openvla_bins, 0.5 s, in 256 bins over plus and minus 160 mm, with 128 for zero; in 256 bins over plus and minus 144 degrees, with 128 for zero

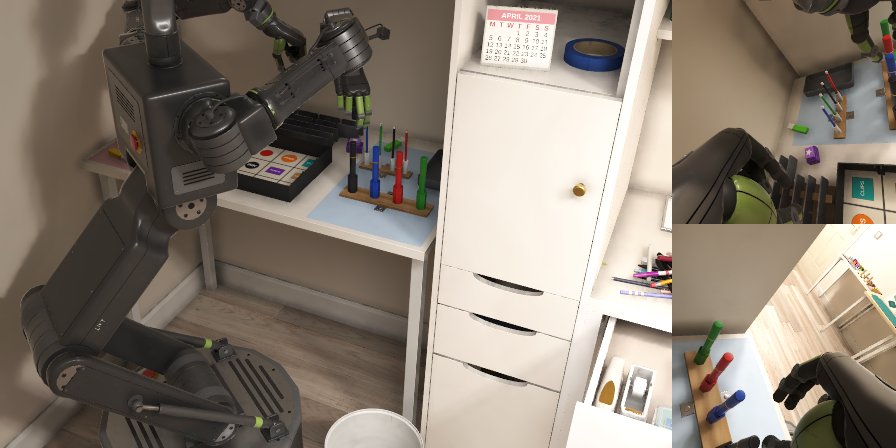R 51 -244 1828, 0 84 54, 26 52 -81, 33, tips 15 23 124, 24 71 125, 7 71 125, -10 40 66, -22 39 60. L -112 -383 1976, 1 84 55, -98 10 -14, 8, tips 15 -30 124, 15 -63 125, 6 -44 75, -10 -40 66, -22 -39 59. Base. Camera 1006, 0 -84 -55

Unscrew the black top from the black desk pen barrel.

126 130 133 128 168 154 87 128 128 128 128 128 128 128 128 128 128 128 128 128 128 128 127 128 128 128 128 128 22 128 128 128 128 128 128 128 128 128 128 128 128 128 128 128 128 128 128
